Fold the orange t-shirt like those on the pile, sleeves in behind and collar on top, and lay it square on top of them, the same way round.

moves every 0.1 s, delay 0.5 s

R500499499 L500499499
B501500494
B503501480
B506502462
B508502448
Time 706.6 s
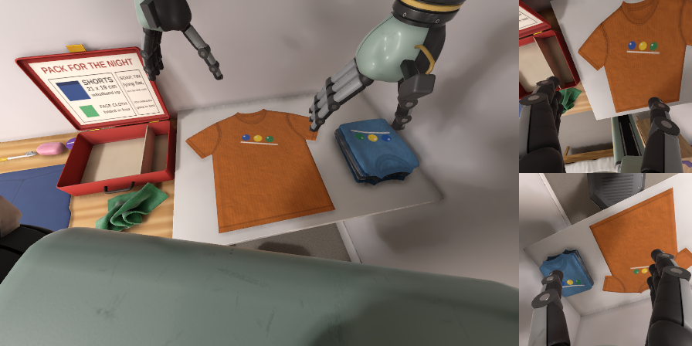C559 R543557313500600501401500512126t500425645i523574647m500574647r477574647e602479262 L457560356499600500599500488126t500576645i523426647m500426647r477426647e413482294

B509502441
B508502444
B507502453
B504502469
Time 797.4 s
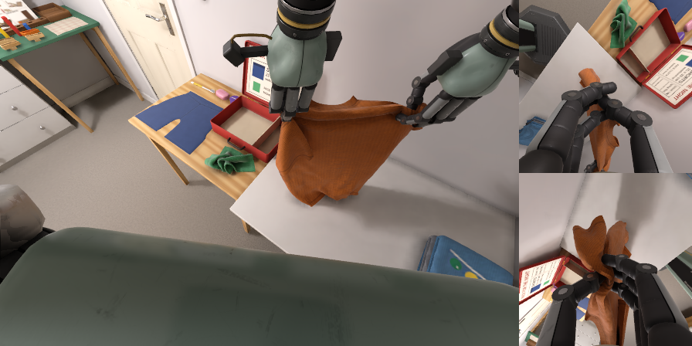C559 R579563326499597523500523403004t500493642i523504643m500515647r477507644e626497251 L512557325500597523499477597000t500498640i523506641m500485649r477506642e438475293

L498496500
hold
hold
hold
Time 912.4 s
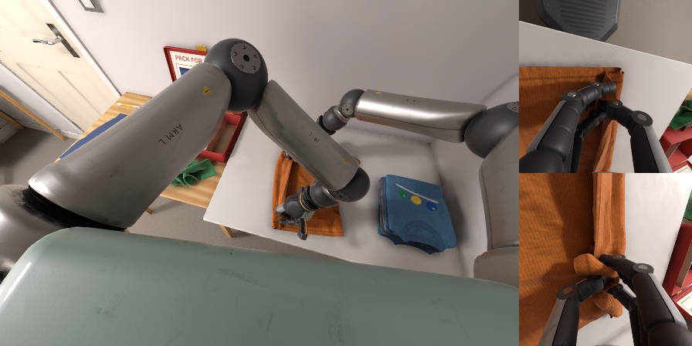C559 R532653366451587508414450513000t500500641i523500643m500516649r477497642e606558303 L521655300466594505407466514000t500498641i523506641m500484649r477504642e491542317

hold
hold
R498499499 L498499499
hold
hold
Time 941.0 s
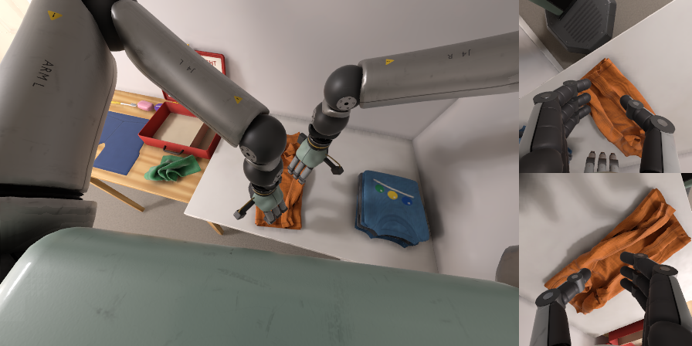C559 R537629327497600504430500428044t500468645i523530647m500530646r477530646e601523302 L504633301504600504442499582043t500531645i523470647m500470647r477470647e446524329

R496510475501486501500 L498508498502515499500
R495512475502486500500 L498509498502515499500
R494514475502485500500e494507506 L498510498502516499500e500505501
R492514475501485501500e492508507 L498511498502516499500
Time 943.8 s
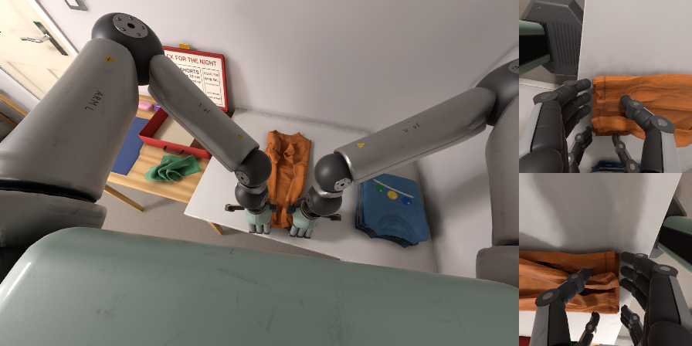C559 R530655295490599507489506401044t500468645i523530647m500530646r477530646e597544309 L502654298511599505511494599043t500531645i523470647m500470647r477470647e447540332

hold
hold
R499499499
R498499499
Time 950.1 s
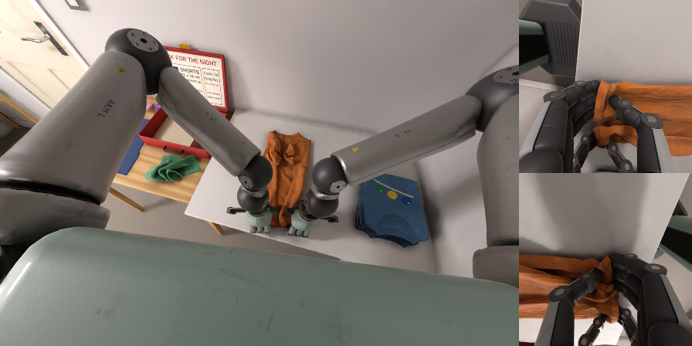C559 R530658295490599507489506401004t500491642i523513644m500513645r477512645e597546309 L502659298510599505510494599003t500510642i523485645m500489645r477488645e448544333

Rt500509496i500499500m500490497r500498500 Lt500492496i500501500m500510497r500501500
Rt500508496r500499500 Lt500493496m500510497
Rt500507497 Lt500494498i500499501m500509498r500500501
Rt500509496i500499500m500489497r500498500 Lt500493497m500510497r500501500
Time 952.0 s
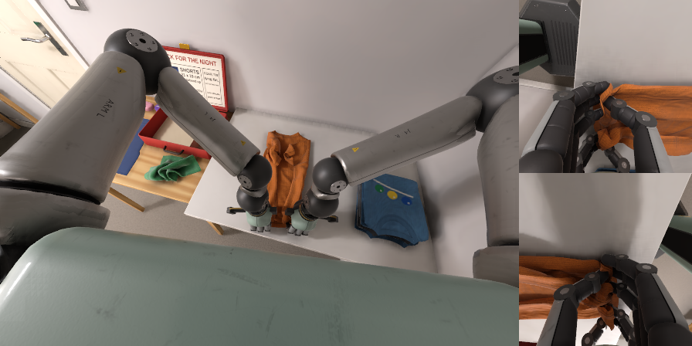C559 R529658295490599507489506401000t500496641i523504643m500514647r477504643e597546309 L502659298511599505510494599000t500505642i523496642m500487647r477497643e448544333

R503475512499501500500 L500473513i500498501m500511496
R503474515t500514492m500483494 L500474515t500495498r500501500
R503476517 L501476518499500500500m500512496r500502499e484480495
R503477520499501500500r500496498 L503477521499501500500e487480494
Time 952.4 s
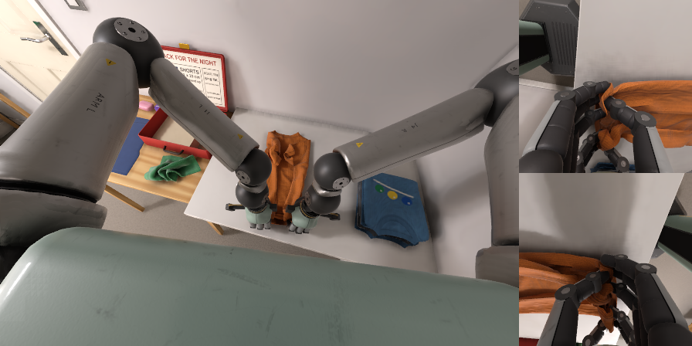C559 R530652296491599507489506401000t500497641i523502642m500515647r477503643e598540308 L502652299511599505511494599000t500504642i523496643m500486648r477496644e445538332

R503480522i500498500 L503480522
R503482523499501500500e505486493 L503482524499501500500t500494497i500501500
R504484524498500500500e503488494 L503484525
R504486525498501500500e504490495 L503486525498501500500
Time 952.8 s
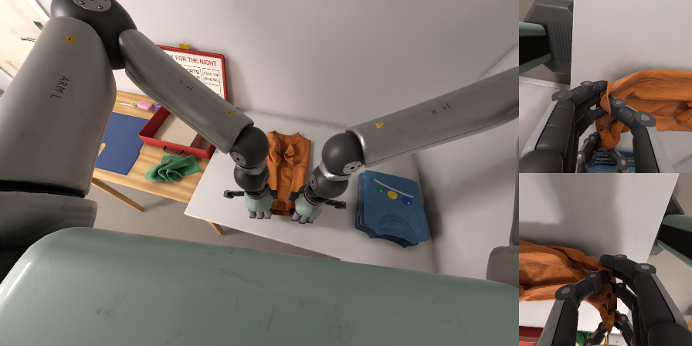C559 R531641302491599506488505401000t500498641i523502642m500515647r477502643e602531304 L502641305511599503511495599000t500504643i523493645m500487648r477495645e438528330

R504489521 L502489523
R503492517499501500500t500514492i500499499m500482494 L502492519499501500500
R502495513 L502495513
R502496509 L501496509
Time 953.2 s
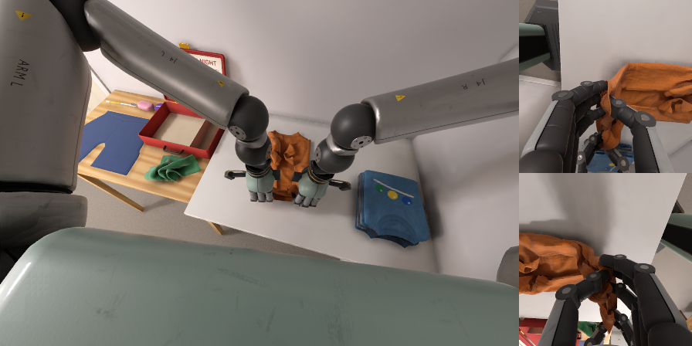C559 R533632312490599504487503401000t500498641i523501643m500515647r477502643e605524301 L504632316511599501513497599000t500505643i523493645m500487649r477495645e433522328

R501498504500500500500 L500498504500500500500
R500499500r500496499
hold
Ri500499500
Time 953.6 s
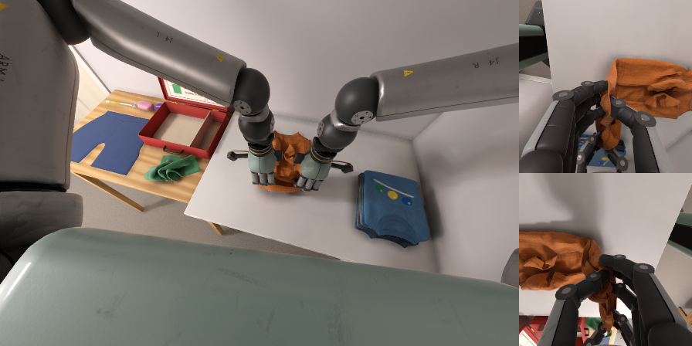C559 R535628322490599502486500401000t500498641i523500642m500515648r477502643e605523299 L505628326511599499514500599000t500505643i523494645m500487649r477495645e432521328

Rr500496498
hold
Ri500498499m500481493r500496498
B503501498
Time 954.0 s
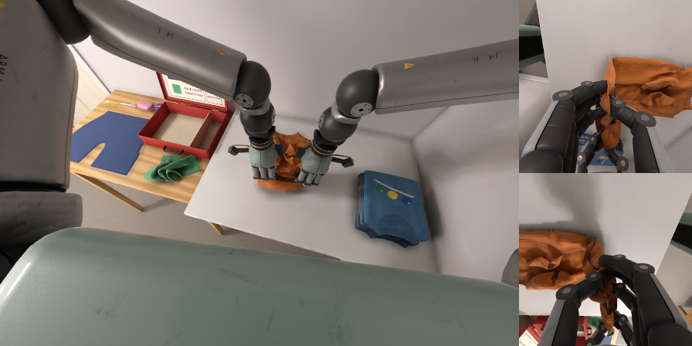C559 R535627323490599502486500401000t500498641i523500643m500515648r477501643e605522299 L505627327511599499514500599000t500505643i523494645m500487649r477495645e432521328

B513504493
B525508486
Rt500515492 B535512481
B540514479
Rr500496498 B540513480
Rt500515491r500495498 L499498498 B533511483
B522507488
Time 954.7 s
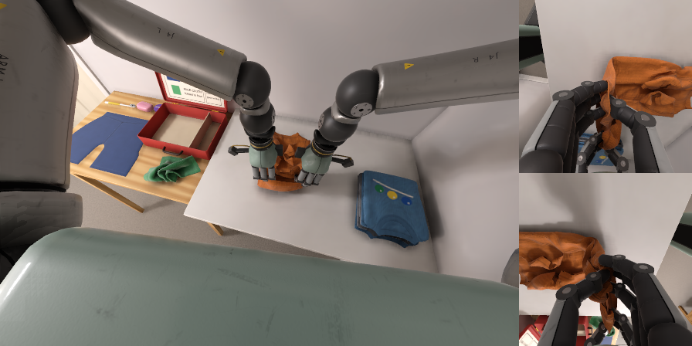C559 R535627324490599502486501401000t500498642i523500642m500515648r477501643e605523303 L505627328511599499514499599000t500505643i523494645m500487649r477495645e432521332

hold
hold
hold
hold
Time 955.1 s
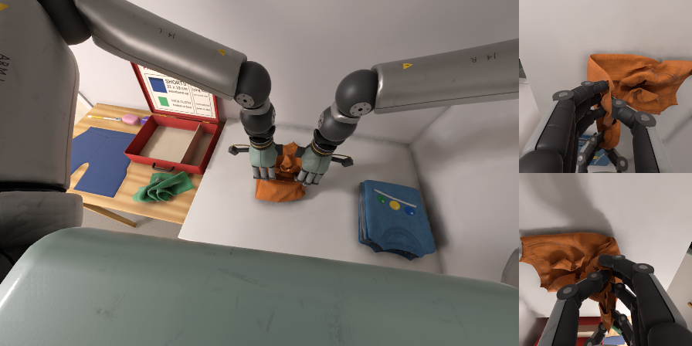C559 R535628323490599501486500401000t500498642i523500642m500515648r477501643e606522297 L506628327511599498514500599000t500505643i523494645m500487649r477495645e432520326

hold
hold
hold
hold
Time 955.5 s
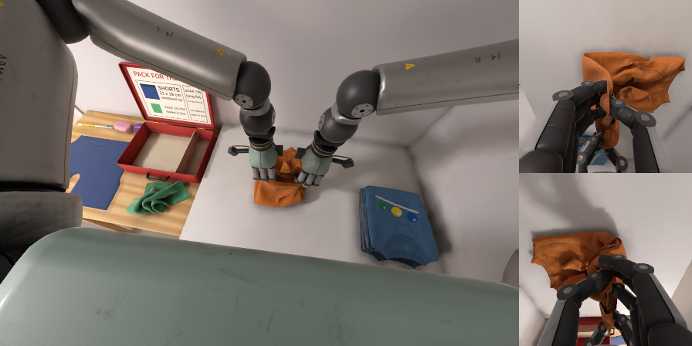C559 R535627323490599502486500401000t500498642i523499642m500515648r477500643e605522299 L505627327511599499514500599000t500505643i523494645m500487649r477495645e432520327

hold
hold
hold
R500500503499500500500 L500500504499500500500
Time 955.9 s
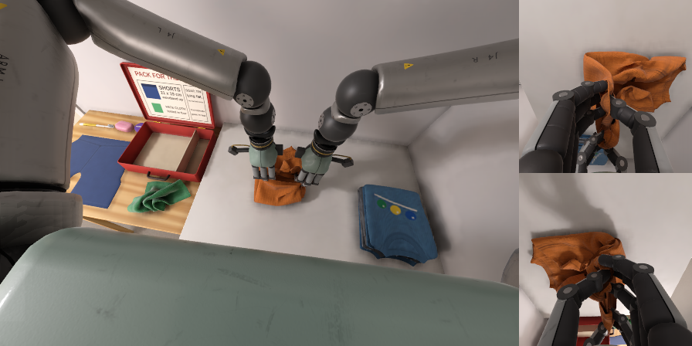C559 R535627323490599501486500401000t500498642i523499642m500515648r477500643e605523299 L506627327511599498514500599000t500505643i523494645m500487649r477495645e432521327

R500501507498500500500 L500501508498501500500
R501502512497501501500 L501502512497501501500
R502503515496501501500 L502502517497501501500
R503505520495501501500 L503504522496502501500
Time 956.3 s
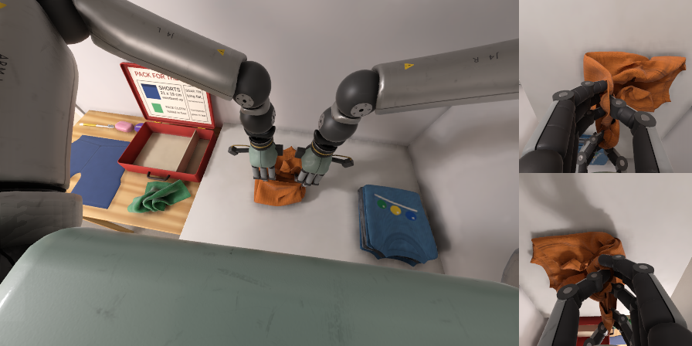C559 R535627323490599502486500401000t500498642i523499642m500515648r477500643e605522300 L506627328511599499514500599000t500505643i523494645m500487649r477495645e432521328

R503507523495502501500t500515491i500498500 L503507525494502501500
R503509524494502501500 L502509526493502501500
R503510523494501501500 L502510525494502501500
R502512522494501501500m500479492 L502512524494502501500
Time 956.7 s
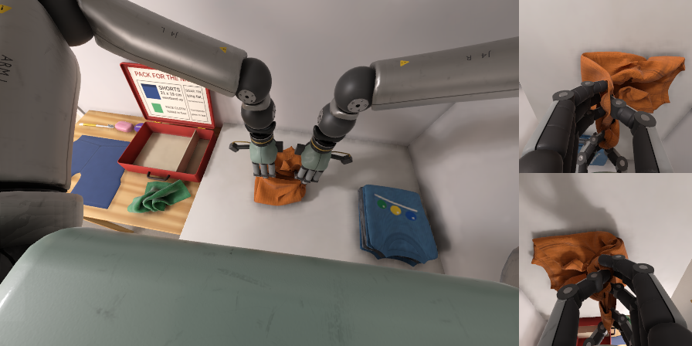C559 R535628328489599497485495401000t500499642i523499642m500516648r477499643e604524301 L506628333510599494515504599000t500505643i523494645m500487649r477495645e433522328

R502514521493502501500 L502515523493502501500
R502516521493502501500i500499499 L503517522493502501500
R503518520494502501500 L503519522493502501500
R502519518494502502500t500515491 L502520521493502502500
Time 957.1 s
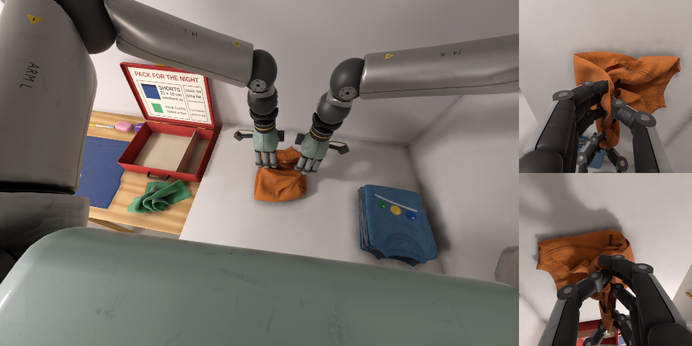C559 R537632339487598488483486402000t500499642i523499643m500516648r477499643e600528304 L508632344508598484518514597000t500504643i523494645m500487649r477495645e439526330

R502519517494501502500 L501519519494502502500
R502516514494501501500 L501517515495502501500
R501513511496501500500 L500515512496501501500
R500510507497501500500 L500511508497501501500
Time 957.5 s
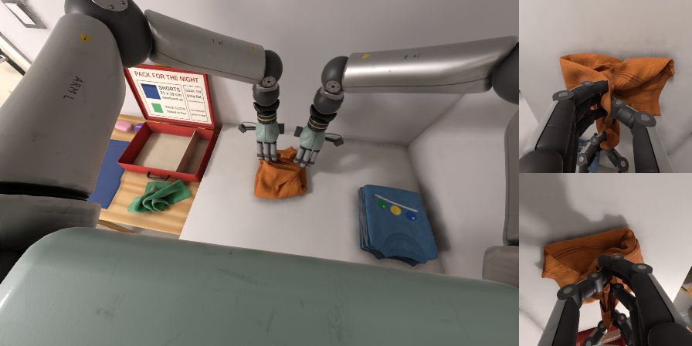C559 R538638347485597479481476405000t500499642i523498642m500516649r477499643e591535310 L509639353506597474521524595000t500504643i523494645m500487649r477495645e451534331

R500507504498501500500 L500507504
L499503501500500500500
R500500499500500500500 L498500500500500500500
hold
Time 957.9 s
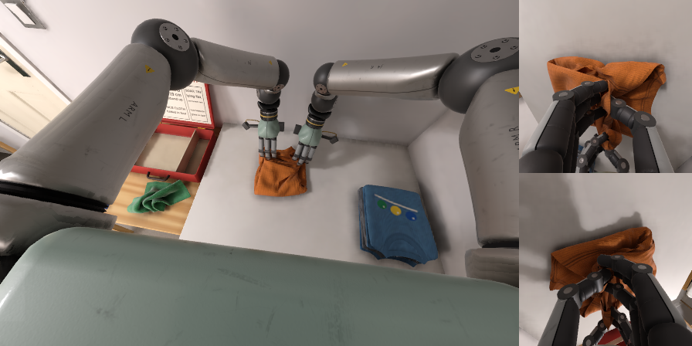C559 R538646354482594470480467408000t500499642i523498642m500516649r477498643e580542314 L509647361503594465523533591000t500504643i523494645m500487649r477495645e466544329

L499499498
hold
hold
L498499498
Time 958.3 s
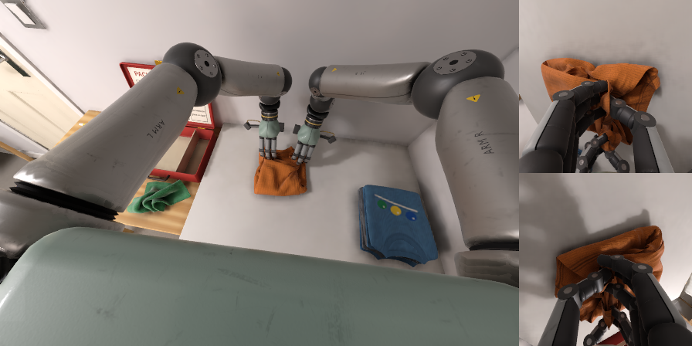C559 R539649356482593468480464409000t500500642i523498642m500516649r477498643e577545315 L510649363502593463524536590000t500504643i523494645m500487649r477495645e471548327

L497498498
hold
hold
hold
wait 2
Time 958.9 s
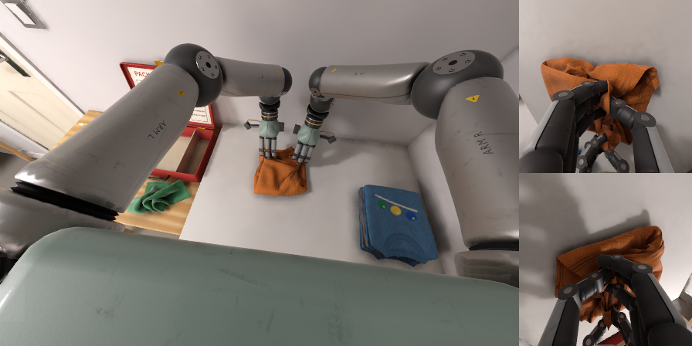C559 R539649356482593468480464409000t500500642i523498642m500516649r477498643e577545315 L510649363502593463524536590000t500504643i523494645m500487649r477495645e471547328

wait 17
R500499499502501500500 L500499500502501500500
R500499500503503499500 L501499502503503499500
R500498501503504499500 L501499504503503499500
R500498501503503499500m500479492 L501499504503503499500
R500498501505502499500t500508495i500503502m500483494r500501501 L500499503504502499500t500498499i500499500m500510496r500501500
R500498502506501498500t500499500i500507503m500488496r500506502 L500498502506500498500t500503501i500498501m500506497r500497501
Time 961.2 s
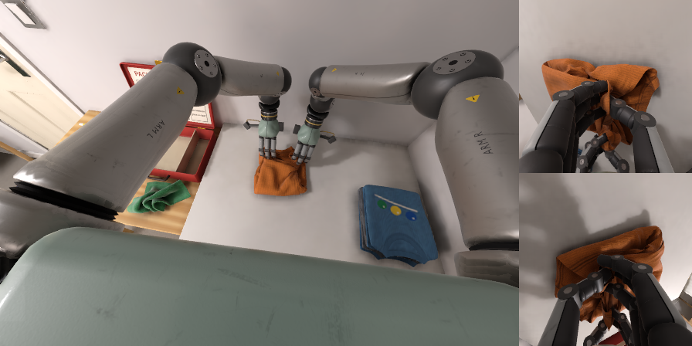C559 R539649357481593470479466408000t500500642i523498642m500516649r477498643e578545315 L510649364501593464525534591000t500504643i523494645m500487649r477495645e471547327

R500498502506500498500t500488503i500513505m500495498r500513504 L500497501506499498500t500509502i500494502m500501498r500493501
R500498502506500498500t500490504i500509504m500492498r500509504 L499497501506499498500t500507502i500497502m500503498r500495501e486499505
R501498503506500498500t500487503i500511503m500496498r500509502 L499497502506499498500t500510502i500495501m500498499r500493501
R500498503506500498500i500504501m500496498r500503501 L500498502506499499500t500505501i500498501m500499500r500498501
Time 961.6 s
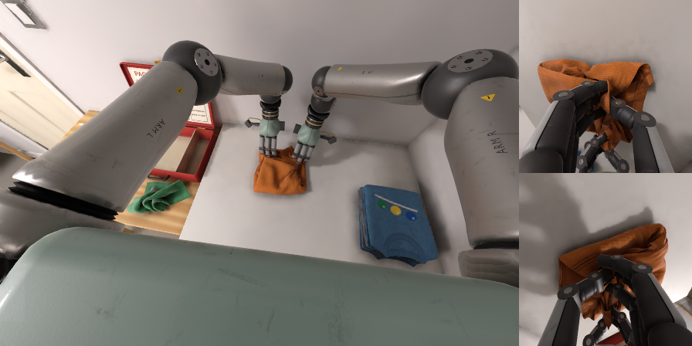C559 R539649358481595475475471408000t500499642i523498642m500516649r477499643e582544314 L510649366501595468529530591000t500504643i523494645m500487649r477495645e470546328

R500498502506500498500t500492501i500505500m500502499r500505500 L500498502506499499500t500506500i500495500m500496500r500495500
R500498502506500499500t500499500i500500499m500502500r500501500e501494499 L500497502506500498500t500501500i500498500m500499500r500499500
R500498503506500499500t500498500i500503500m500506501r500504500 L500497502506500498500t500504500i500495500m500496500r500496500
R500498503506499498500t500501499i500501500m500503500r500502500 L500498502506499498500t500501500i500498500m500498500r500498500
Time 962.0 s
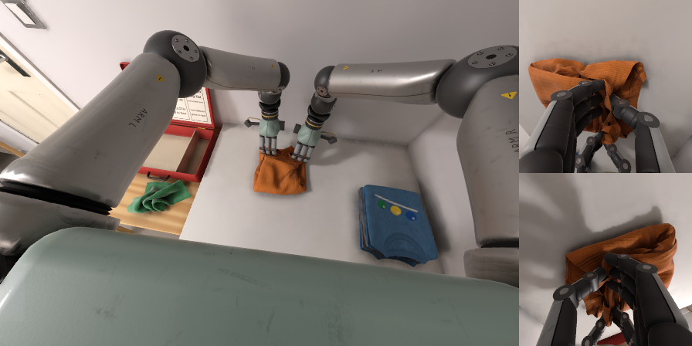C559 R539648360484597484474480406003t500489645i523509647m500511647r477509647e586542313 L511649368504597477528521594005t500512645i523489646m500489647r477489646e463544330

R500499502506500498500t500497499i500505500m500506500r500505500 L500499502506499498500t500504500i500495500m500495500r500495500
R500498503506500498500t500500499i500501500m500501500r500501500 L500498502506499498500t500501500i500499500m500498500r500499500
R501498504505500499500t500496500i500504500m500504500r500504500 L500498504506499498500t500504500i500496500m500496500r500496500
R501499506505499499500t500498500i500502500m500501500r500501500 L501498506506499498500t500501500i500499500m500499500r500499500
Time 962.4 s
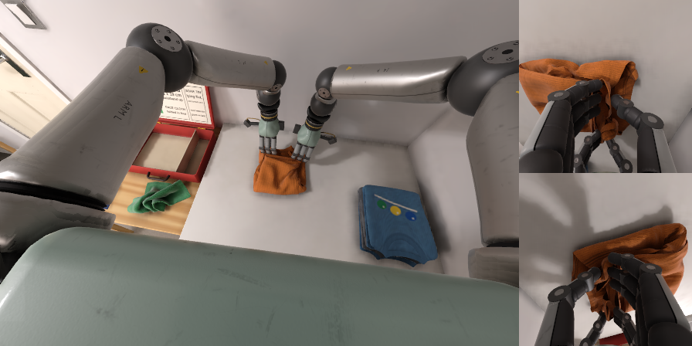C559 R540649362487599493473490404012t500484646i523513647m500513647r477513647e588540312 L511649369507599487528511595014t500517645i523485647m500485647r477485647e457542331

R502500508506499498500t500495500i500505500m500505500r500505500 L501499507505499499500t500505500i500496500m500496500r500495500
R501500508505500498500t500499500i500501500m500502500r500501500 L501499507505499499500t500501500i500499500m500499500r500499500
R501499508505500499500t500496500i500504500m500504500r500504500 L501500506505499498500t500504500i500496500m500496500r500496500
R501498507505499499500t500498500i500501500m500501500r500501500 L501499506505499498500t500501500i500499500m500499500r500499500
